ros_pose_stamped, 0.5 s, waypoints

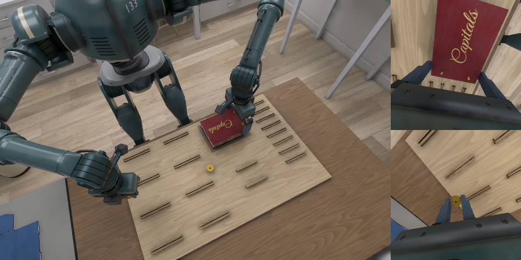R 527 -180 95, 0 -1 -100, 41 91 -1, 24. L 439 249 51, 1 0 -100, -100 4 -1, 110. Base. Camera 763 -25 700, -48 16 -86, 45 89 -8
right_pose: {position: {x: 0.5268, y: -0.1803, z: 0.0946}, orientation: {x: 0.212, y: 0.977, z: -0.006, w: 0.000}}
right_gripper: {position: 0.0237}
left_pose: {position: {x: 0.4390, y: 0.2495, z: 0.0511}, orientation: {x: -0.694, y: 0.720, z: -0.003, w: 0.002}}
left_gripper: {position: 0.1100}
base: {forward: 0.0000, left: 0.0000, turn_left: 0.000}

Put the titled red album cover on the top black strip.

right_pose: {position: {x: 0.5268, y: -0.1803, z: 0.0948}, orientation: {x: 0.211, y: 0.977, z: -0.006, w: 0.001}}
right_gripper: {position: 0.0177}
left_pose: {position: {x: 0.4479, y: 0.2685, z: 0.1107}, orientation: {x: -0.694, y: 0.720, z: -0.004, w: 0.002}}
base: {forward: 0.0000, left: 0.0001, turn_left: 0.000}
